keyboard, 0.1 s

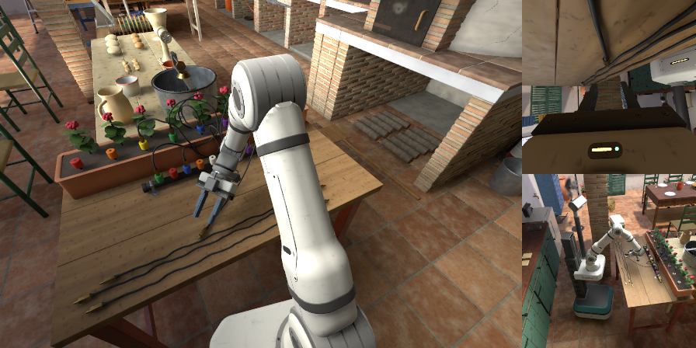R -167 578 397, -38 57 -73, 89 0 -46, 42. Base. Camera 1446, 0 71 70, 100 0 0

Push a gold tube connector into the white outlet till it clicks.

> f1 w1
